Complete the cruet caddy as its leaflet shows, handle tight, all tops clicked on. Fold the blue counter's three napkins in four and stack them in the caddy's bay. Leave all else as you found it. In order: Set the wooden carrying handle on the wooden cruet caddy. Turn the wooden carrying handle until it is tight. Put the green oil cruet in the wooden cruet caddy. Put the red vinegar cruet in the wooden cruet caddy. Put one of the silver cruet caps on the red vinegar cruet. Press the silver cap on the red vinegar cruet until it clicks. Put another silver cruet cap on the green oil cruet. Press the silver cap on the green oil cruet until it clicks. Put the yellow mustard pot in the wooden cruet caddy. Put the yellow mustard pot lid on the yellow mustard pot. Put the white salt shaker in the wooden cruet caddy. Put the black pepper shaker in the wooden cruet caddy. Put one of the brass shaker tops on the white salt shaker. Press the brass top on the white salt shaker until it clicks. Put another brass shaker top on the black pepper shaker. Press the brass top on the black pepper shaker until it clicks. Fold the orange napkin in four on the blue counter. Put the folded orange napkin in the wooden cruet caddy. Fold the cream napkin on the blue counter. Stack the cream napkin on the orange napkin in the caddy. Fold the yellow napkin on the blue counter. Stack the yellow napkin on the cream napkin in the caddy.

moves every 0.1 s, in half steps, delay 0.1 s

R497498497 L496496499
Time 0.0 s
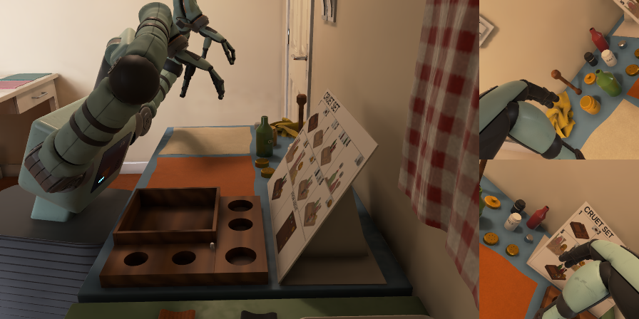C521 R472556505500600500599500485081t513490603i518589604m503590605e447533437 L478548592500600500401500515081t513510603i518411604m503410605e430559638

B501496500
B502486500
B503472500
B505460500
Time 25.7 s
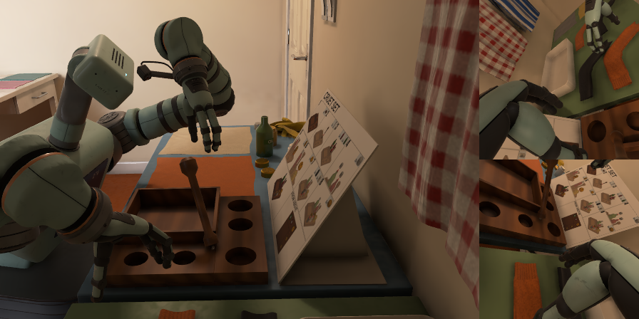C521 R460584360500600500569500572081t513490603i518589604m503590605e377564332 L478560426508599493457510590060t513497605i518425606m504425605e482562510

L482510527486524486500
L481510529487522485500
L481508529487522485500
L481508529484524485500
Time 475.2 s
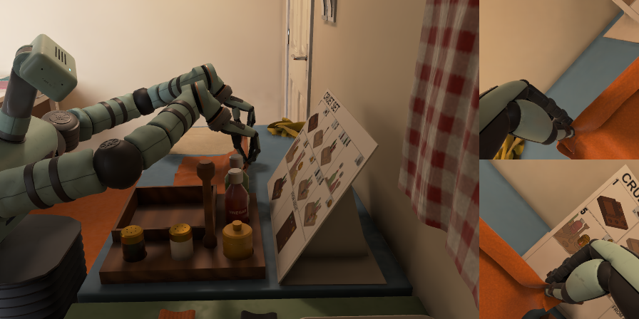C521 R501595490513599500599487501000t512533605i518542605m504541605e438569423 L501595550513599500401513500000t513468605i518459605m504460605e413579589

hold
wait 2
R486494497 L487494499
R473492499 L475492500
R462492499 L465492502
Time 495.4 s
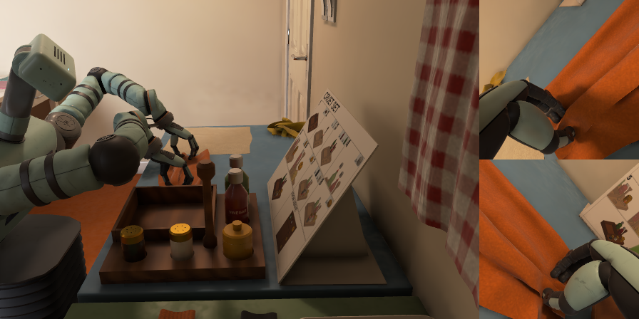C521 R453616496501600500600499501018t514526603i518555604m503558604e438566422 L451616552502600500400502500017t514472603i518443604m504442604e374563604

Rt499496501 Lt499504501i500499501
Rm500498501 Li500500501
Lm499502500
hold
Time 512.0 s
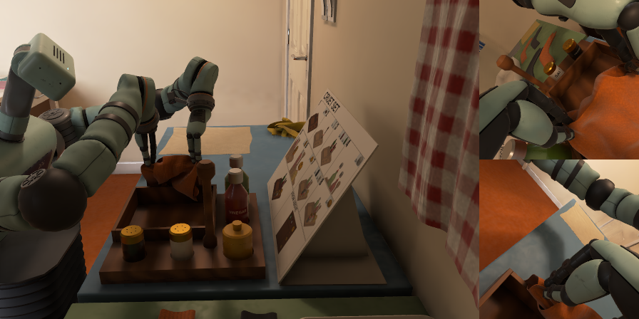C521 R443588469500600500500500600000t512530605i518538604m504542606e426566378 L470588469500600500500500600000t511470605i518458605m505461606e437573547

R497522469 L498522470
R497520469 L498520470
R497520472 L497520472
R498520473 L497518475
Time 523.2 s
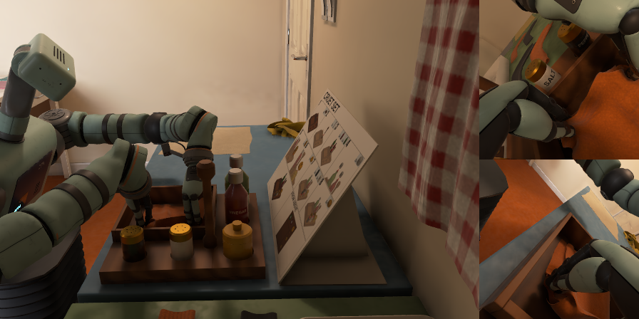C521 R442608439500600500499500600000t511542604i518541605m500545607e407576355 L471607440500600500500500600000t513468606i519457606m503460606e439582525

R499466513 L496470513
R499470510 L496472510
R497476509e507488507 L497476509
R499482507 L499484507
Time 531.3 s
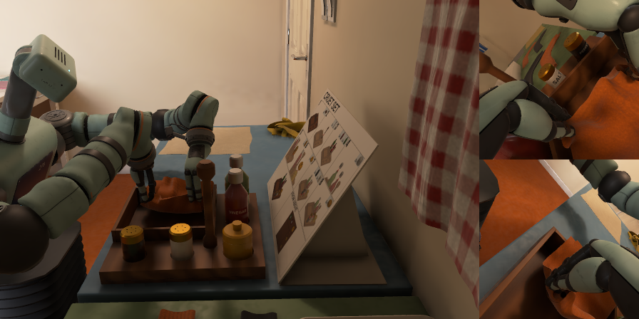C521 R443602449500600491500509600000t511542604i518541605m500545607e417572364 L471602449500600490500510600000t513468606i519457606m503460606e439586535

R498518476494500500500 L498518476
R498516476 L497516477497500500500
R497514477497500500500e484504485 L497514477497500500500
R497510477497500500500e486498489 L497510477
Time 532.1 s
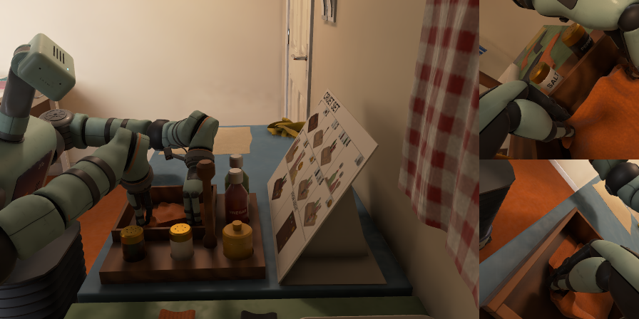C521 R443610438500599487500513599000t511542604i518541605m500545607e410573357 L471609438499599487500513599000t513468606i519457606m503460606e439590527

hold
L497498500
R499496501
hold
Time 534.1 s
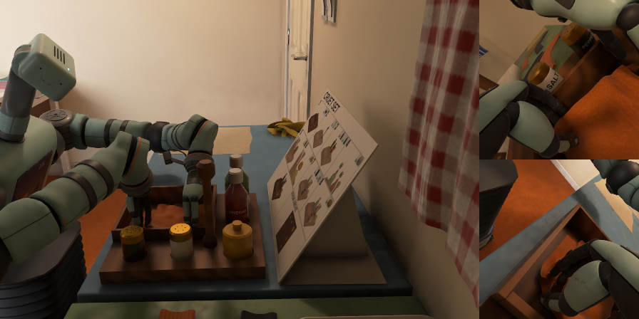C521 R443611436500599486500514599025t513521605i518558605m504558605e409573357 L471610437501599486500514599024t513480604i518442606m504445604e439590526

L497496500501500501500i500501500m500495502
Lm500494502
L497496497500500500500m500494502
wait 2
R497486500 L496488499m500494501
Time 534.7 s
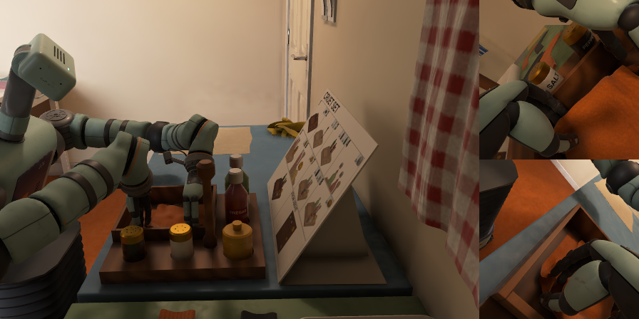C521 R443611436500599486500514599024t512521605i518558605m504558605e409573357 L471610437500599486500514599024t513479604i518442605m504444605e439590526

R497474500503500500500 L496476499503500500500
R499464501506500500500 L496464501506500500500m499494501
R497458503506500500500 L496458504508500500500
R497454506507504499500 L497454511508498500500m499500500
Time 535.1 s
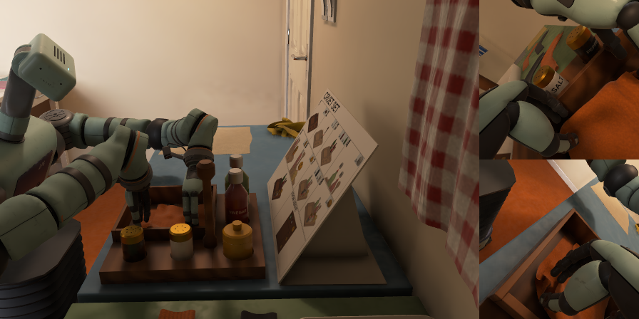C521 R443605436500599489500511599024t512521605i518558605m504558605e408571357 L471605436500599489499511599026t513479604i518442605m503438606e439585524

R501452507507508499500 L496454521506496500500m500504499
R504454510506512500500 L495456534506492500500
R504458513506518500500 L495458545506486500500m501503499
R506464514506520500500 L494460555506484500500
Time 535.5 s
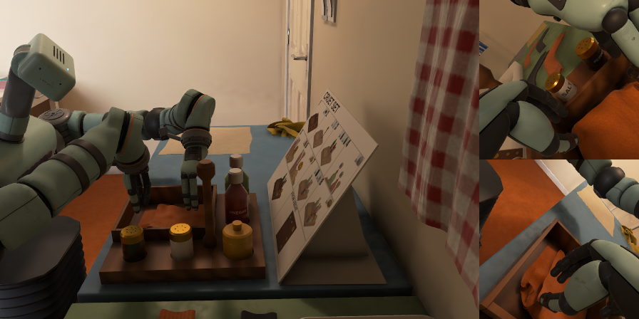C521 R444595438500600494507506600024t512521605i518558605m504558605e408568357 L470596442500600494494506600025t513479604i518442605m503441605e439578529

R506468514504520499500 L494464561506482500500
R506470514504522499500 L494470558504484501500m500501500
R506472511504522499500 L495472554504486501500
R504476510504518499500 L496476544504488501500
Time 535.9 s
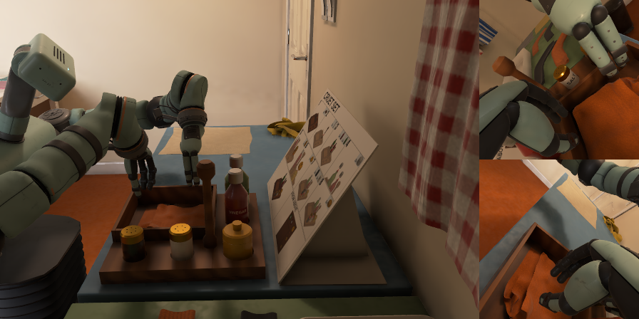C521 R445589441499600498524502597024t512521605i518558605m504558605e408565358 L469589455501600498482503598024t513479604i518442605m504442605e438573541

R503478508504514499500 L495480534504490501500
R501484507501510499500 L496484524503492500500
R500488506500506500500 L497488517501494501500
R500494503500504500500 L497494511
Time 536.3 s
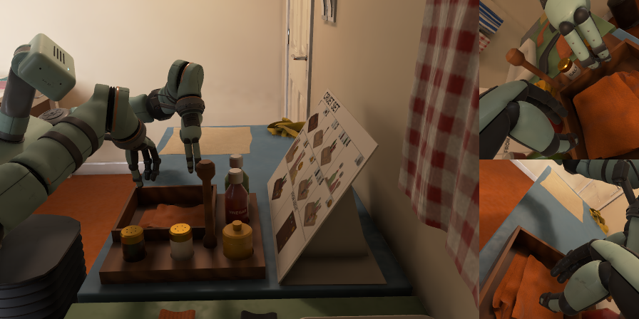C521 R446585442500600500533500594024t512521605i518558605m504558605e408564359 L469585461500600500474500597024t513479604i518442605m504442605e437570545

R499496501 L499496504500500500500
hold
hold
hold
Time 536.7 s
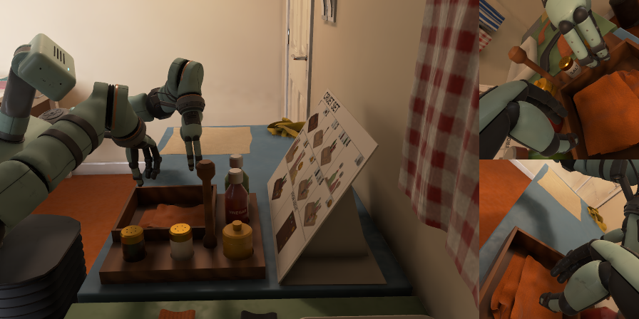C521 R447585442500600500534500594024t512521605i518558605m504558605e408564359 L469585462500600500474500596024t513479604i518442605m504442605e437570545

hold
L496498504
L497498506
hold
hold
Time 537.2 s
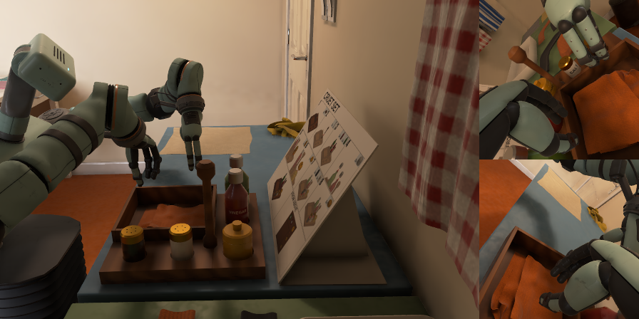C521 R447585442500600500534500594024t512521605i518558605m504558605e408564359 L469585463500600500474500596024t513479604i518442605m504442605e436570546

hold
R500498506500504500500t500495500i500505500m500505501 L497498509500496500500t500505500i500495500m500495500
R503498511500508500500 L496500518500492500500e496496518
R506498517500514500500m500504500 L496502533500486500500
R509498523501520499500 L496504544500478500500
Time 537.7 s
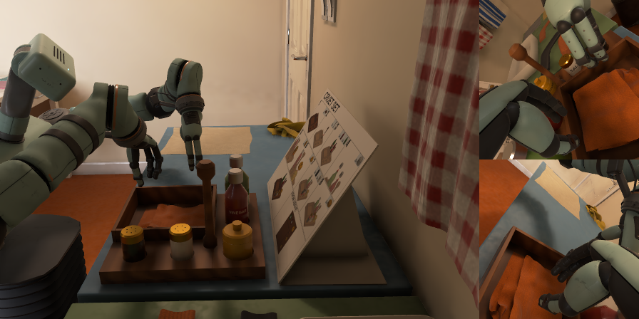C521 R447585444500600500538500592032t512517605i518562605m504562606e409563360 L469586465500600500469500595032t513483604i518438605m504438605e435569550

R510498527501524499500 L496506552499472499500
R513500530500528500500 L496510561500470500500
R513500532499530499500 L497510564500470500500
R513500532500530497500 L497510564500468500500
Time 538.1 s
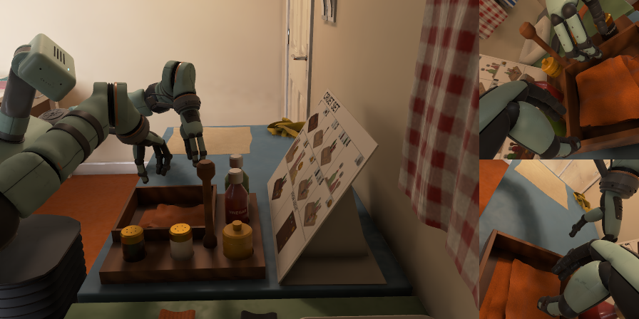C521 R451586449500600500556500583034t512516605i518563605m504562605e413561364 L468588477500600500450500587034t513484604i518437605m504438605e431569563

R515500531501532499500 L497510564500468500500
R515500531501532499500 L497508564500468500500
R515498531500530500500 L497508564500468500500
R515498531500530500500 L497510564500468500500
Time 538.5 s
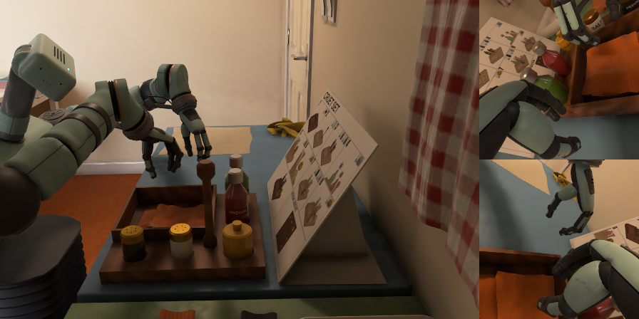C521 R454586456500600501574499567034t512516605i518563605m504562605e418557371 L468591491501600499430501571034t513484604i518437605m504438605e424568575

R515500531500530497500 L497510564501468501500
R513500530500530497500 L495510562501468501500
R513502530501530499500 L495510562501468499500
R515504531501530499500 L495508562501466499500
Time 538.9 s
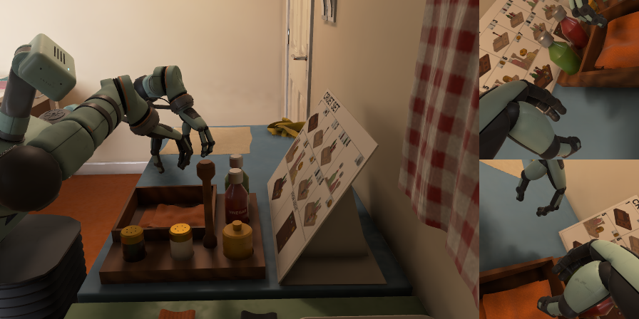C521 R458587463501600500588499548034t512516605i518563605m504562605e423553380 L467594505501600499414501552034t513484604i518437605m504438605e415567585

R515506531500530500500 L497508564500466500500
R513510532500530500500 L497510564500468500500
R512514534501528499500 L496510561500468500500
R512518534500526497500 L496508558501470501500
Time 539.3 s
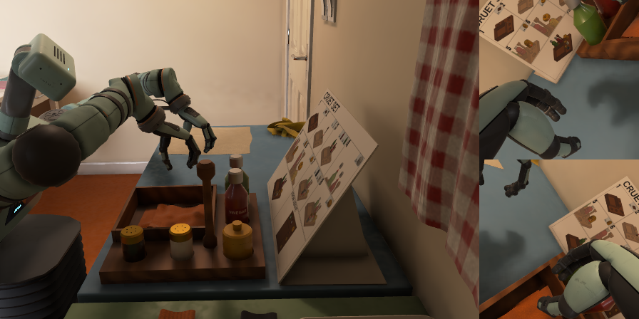C521 R461590471501600500596499527034t512516605i518563605m504562605e426549391 L467597520501600499404502528034t513484604i518437605m504438605e407566592

R510518532499526499500 L498506554501472501500
R510518530500524500500 L496506547501474499500
R507514524501520499500 L496506538501480499500
R504510518501516499500 L496504530500484500500
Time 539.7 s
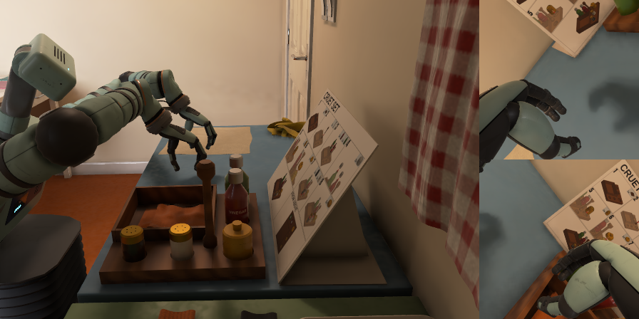C521 R464594478501600500600499508034t512516605i518563605m504562605e429547403 L467599532502600500400502508034t513484604i518437605m504438605e401566596

R503508514500510500500 L496500521500488500500
R502504510500506500500 L499498513500492500500
L499498504
R499498499501502499500
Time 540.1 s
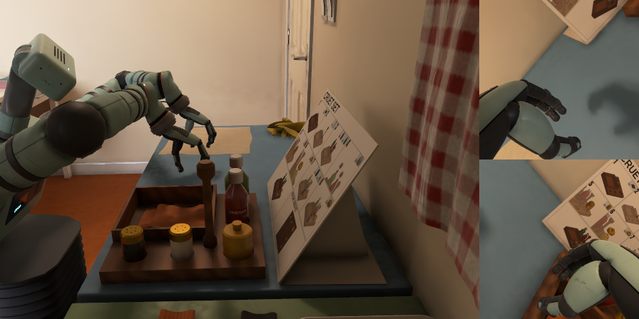C521 R465596481501600499600499501034t512516605i518563605m504562605e429546407 L467600536501600499400501500034t513484604i518437605m504438605e399566597

hold
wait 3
R497496497
R496496496 L499496496
hold
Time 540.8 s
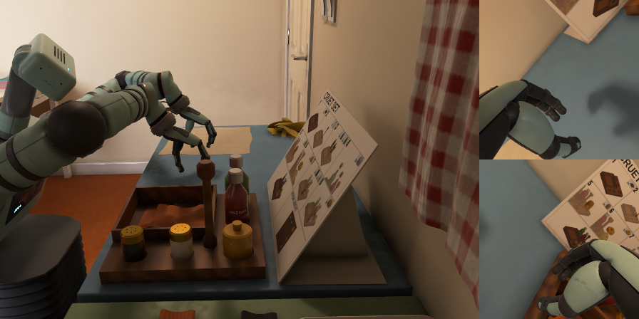C521 R465596481502600500600498500034t512516605i518563605m504562605e429546406 L466600536501600499400501500034t513484604i518437605m504438605e399566597

hold
hold
B500502500
B500509500
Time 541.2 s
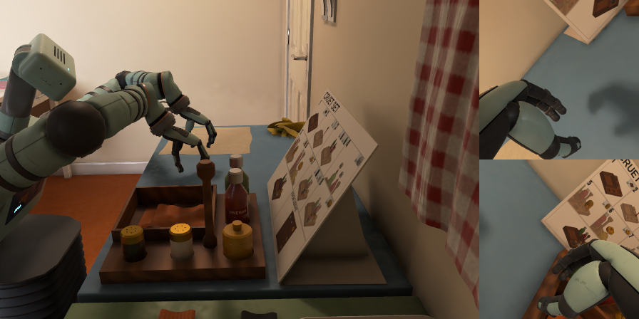C521 R465596481502600500600498500034t512516605i518563605m504562605e429546407 L466600536501600500400501500034t513484604i518437605m504438605e399566597

B500520500
L497498506500500500500 B500530499
B500539499
B500547500
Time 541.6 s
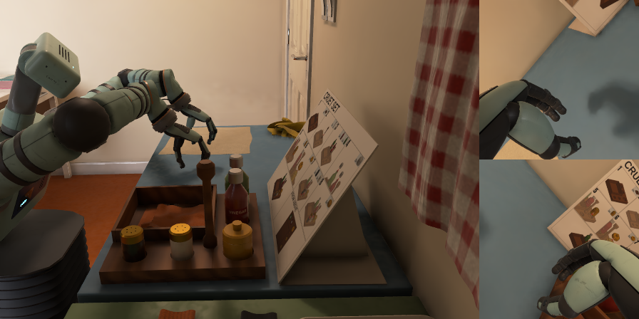C521 R465596493502600500600498500034t512516605i518563605m504562605e429546419 L466600548501600500400501500034t513484604i518437605m504438605e399566609

B500553500
B500559499
B500563499
B500566499
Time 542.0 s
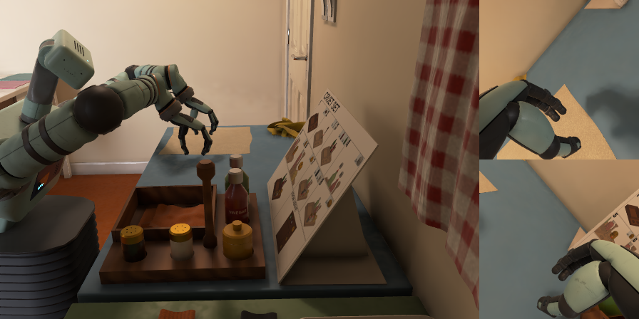C521 R465596518502600500600498500034t512516605i518563605m504562605e429546444 L466600573501600500400501500034t513484604i518437605m504438605e399566635

B500566500
B500565500
B500563499
B500559499
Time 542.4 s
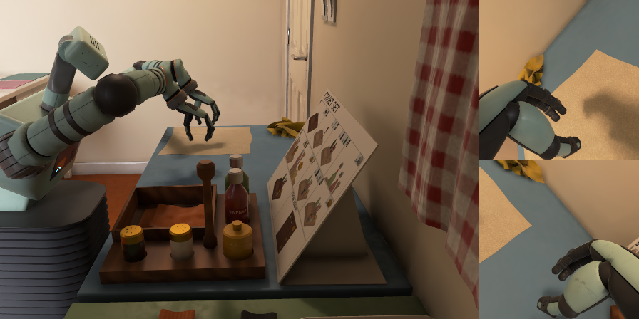C521 R465596548502600500600498499034t512516605i518563605m504562605e428546473 L466600603501600500400501500034t513484604i518437605m504438605e399566664

B500553500
B500546500
B500538499
B500529499
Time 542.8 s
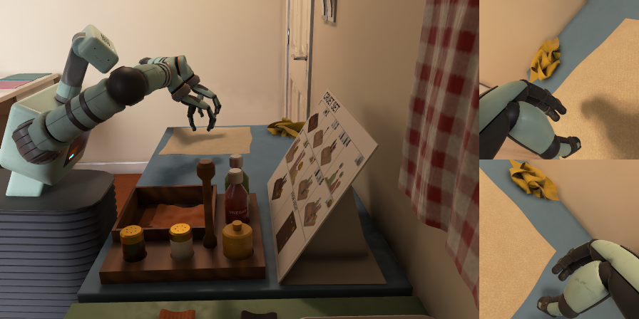C521 R465596569502600500600498499034t512516605i518563605m504562605e428546494 L467600624501600499400501501034t513484604i518437605m504438605e400566684

B500519500
B500509500
hold
hold
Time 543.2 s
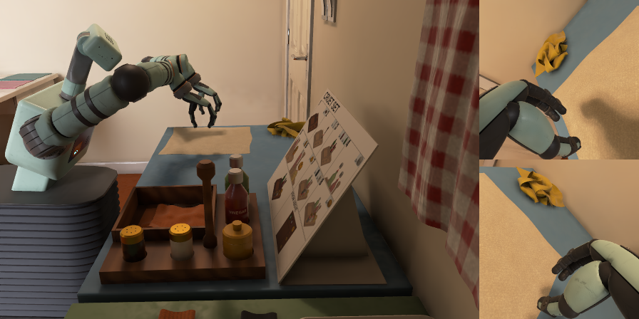C521 R465596573502600500600498499034t512516605i518563605m504562605e428546499 L467600628501600500400501501034t513484604i518437605m504438605e400566689

hold
hold
R499506501
R499518499500498500500 L499498499
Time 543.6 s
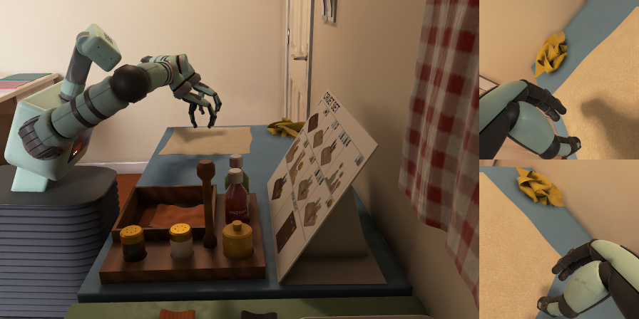C521 R465597573502600500600498499034t512516605i518563605m504562605e428547499 L467600628501600500400501501034t513484604i518437605m504438605e400566690

R497534497 L497508497
R499544496500498500500 L497520497500498500500
R497548497500496500500 L497534500500496500500
R497548497 L497544503500496500500
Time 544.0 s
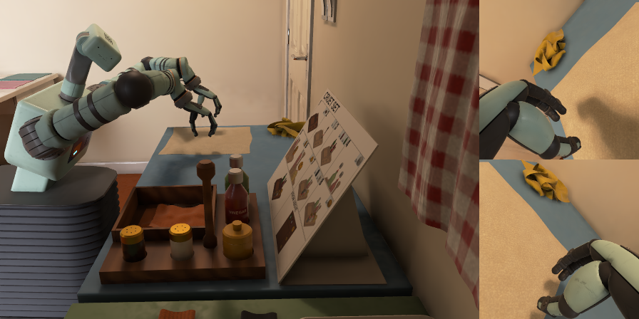C521 R465607573501600500600499502034t512516605i518563605m504562605e431552499 L466605628501600500400501499034t513484604i518437605m504438605e400567690

R497540497 L496544501
R499530499 L497536500
R499518499 L497524497
R497512497 L497516497
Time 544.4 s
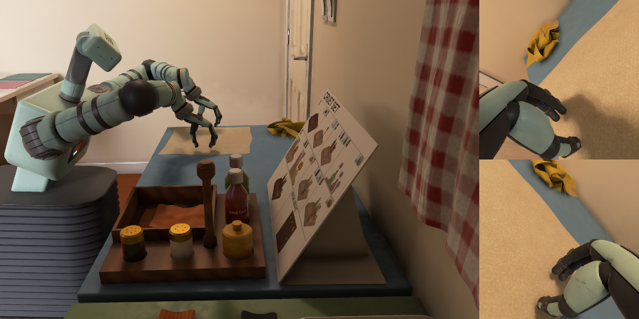C521 R465614573501600500600499502034t512516605i518563605m504562605e433556499 L466614629501600500400501498034t513484604i518437605m504438605e400570691

R497510497 L499512499
R499508499 L499508499
hold
hold
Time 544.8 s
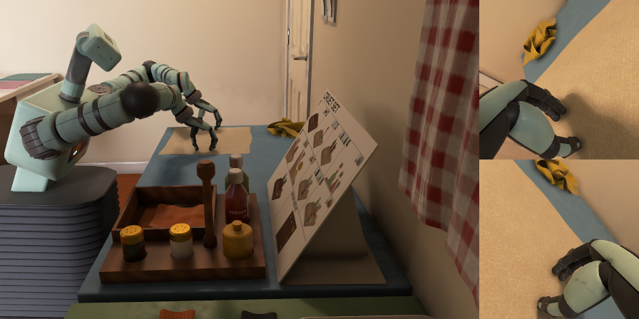C521 R465616573501600500600499502034t512516604i518563605m504562605e433557499 L466616629501600500400501498034t513483604i518437605m504438605e400571691

L499500499
Rt501500500
Rt501503500i500497500m500498500 Lt500498500i500503500m500503500
Rt501505500i500495500m500495500 Lt500496500i500505500m500505500
Ri500495500 Li500505500
Rt500505500i500494500m500495500 Lt500496500i500506500m500505500
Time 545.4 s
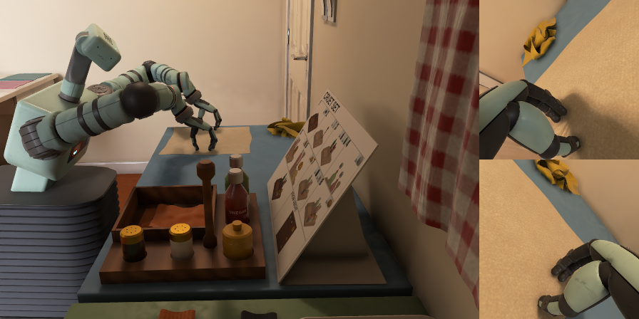C521 R465616573501600500600499502027t513519604i518559605m504559605e433557499 L466616629501600500400501498028t513481604i518441605m504441605e400571691

Rt500504500i500494500m500495500 Lt500496500i500506500m500505500
Rt500504500i500494500 Li500506500m500505500
Rt500504500i500494500m500495500 Lt500497500i500506500m500505500
Rt500505500i500494500m500495500 Lt500496500i500506500m500505500
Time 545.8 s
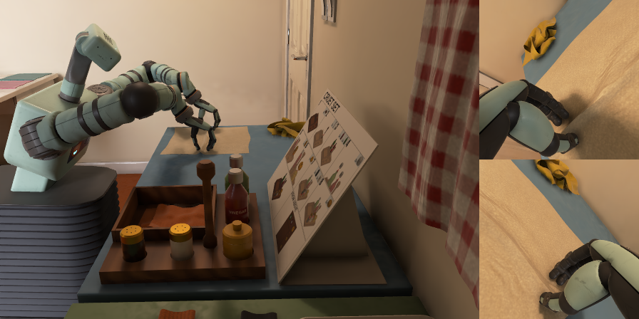C521 R465616573501600500600499502018t513523605i518552606m504554605e433557499 L466616629501600500400501498019t513478604i518447606m504447605e400571691

Rt500505500i500494500m500495500 Li500506500m500505500
Rt500505500i500493500m500495500 Lt500496500i500506500m500505500
Rt500505500i500493499m500495500 Lt500496500i500506500m500505500
Rt500505500i500493499m500495500 Lt500496500i500506499m500505500
